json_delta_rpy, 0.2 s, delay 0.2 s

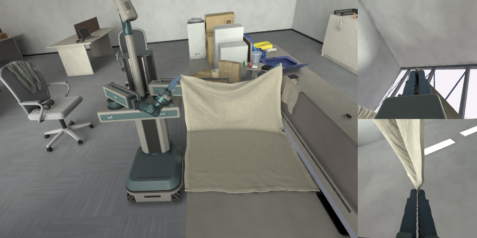R 288 327 402, -33 67 67, -84 -53 11, 3. L 280 875 413, 48 50 72, 16 -86 49, 4. Camera 1442 432 848, -84 -10 -53, -5 99 -10

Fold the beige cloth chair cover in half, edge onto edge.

{"right": {"position": {"x": 21.6, "y": -1.1, "z": -18.8}, "rotation": {"roll": -6.4, "pitch": 0.9, "yaw": -0.2}, "grip": 0.00}, "left": {"position": {"x": 22.9, "y": 0.6, "z": -19.7}, "rotation": {"roll": -6.0, "pitch": 2.2, "yaw": -3.2}, "grip": 0.05}}
